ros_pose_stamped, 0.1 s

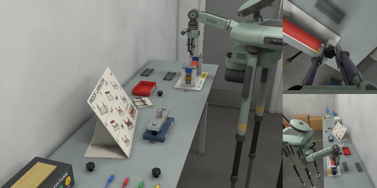R 642 -203 186, 0 0 -100, 80 -60 0, 34. Base. Camera -362 1529 735, 59 -69 -41, -77 -64 -3
pose: {position: {x: 0.6421, y: -0.2034, z: 0.1859}, orientation: {x: -0.893, y: -0.449, z: 0.000, w: 0.002}}
gripper: {position: 0.0336}
base: {forward: 0.0000, left: 0.0000, turn_left: 0.000}

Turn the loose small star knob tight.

pose: {position: {x: 0.6423, y: -0.2034, z: 0.1861}, orientation: {x: -0.896, y: -0.444, z: 0.001, w: 0.002}}
gripper: {position: 0.0434}
